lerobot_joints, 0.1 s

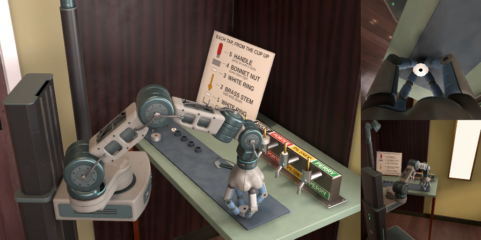R joints 102 -114 43 78 0 59 -8, 485 -68 28, 0 0 -100, 94 34 0, 33, tips 0 -26 157, 26 0 156, 0 25 156, -26 0 156. Torso joints 567. Base. Camera 382 -1356 1011, -6 88 -46, 100 6 -2
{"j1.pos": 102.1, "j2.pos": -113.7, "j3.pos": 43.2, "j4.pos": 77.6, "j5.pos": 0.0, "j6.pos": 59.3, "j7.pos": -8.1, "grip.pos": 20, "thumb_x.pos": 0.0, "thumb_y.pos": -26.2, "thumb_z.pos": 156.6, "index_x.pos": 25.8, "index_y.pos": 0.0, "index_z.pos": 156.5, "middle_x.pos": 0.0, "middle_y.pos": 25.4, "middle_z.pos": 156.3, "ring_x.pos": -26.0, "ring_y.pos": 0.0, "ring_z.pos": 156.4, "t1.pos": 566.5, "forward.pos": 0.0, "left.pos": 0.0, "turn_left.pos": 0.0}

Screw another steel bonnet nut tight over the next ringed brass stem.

{"j1.pos": 102.1, "j2.pos": -113.7, "j3.pos": 43.2, "j4.pos": 77.6, "j5.pos": 0.0, "j6.pos": 59.3, "j7.pos": -8.1, "grip.pos": 11, "thumb_x.pos": 0.0, "thumb_y.pos": -16.5, "thumb_z.pos": 153.1, "index_x.pos": 11.1, "index_y.pos": 0.0, "index_z.pos": 150.2, "middle_x.pos": 0.0, "middle_y.pos": 10.1, "middle_z.pos": 150.1, "ring_x.pos": -11.2, "ring_y.pos": 0.0, "ring_z.pos": 150.1, "t1.pos": 566.5, "forward.pos": 0.0, "left.pos": 0.0, "turn_left.pos": 0.0}
